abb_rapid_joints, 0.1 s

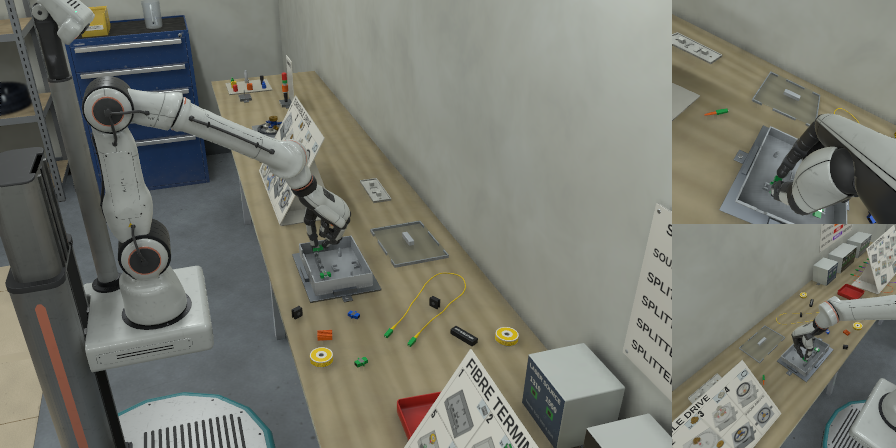R joints 0 -8 129 -1 40 -8, 498 59 75, -21 19 -96, 97 -9 -23, 0, tips 21 54 177, 22 84 178, 9 63 95, -14 59 84, -31 58 76. Torso joints 405. Base. Camera 189 -1406 952, 21 85 -48, 97 -25 -4
MoveAbsJ [-0.2,-8.2,129.2,-0.7,40.2,-7.6], vmax, fine, tool0;
g_MoveTo 0.0;
Set_thumb [20.7,54.2,177.0];
Set_index [22.2,83.9,178.1];
Set_middle [9.3,63.2,94.6];
Set_ring [-14.3,59.0,83.7];
Set_little [-31.0,58.0,75.8];
Set_torso [404.7];
Set_base [0.0,0.0,0.0];

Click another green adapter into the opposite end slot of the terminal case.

MoveAbsJ [-0.3,-7.7,128.9,-1.2,40.5,-7.5], vmax, fine, tool0;
Set_thumb [22.2,61.2,175.1];
Set_index [23.3,79.0,176.1];
Set_middle [9.3,63.1,94.3];
Set_ring [-14.5,59.3,83.4];
Set_little [-30.2,57.5,76.1];
Set_base [0.1,0.1,0.0];
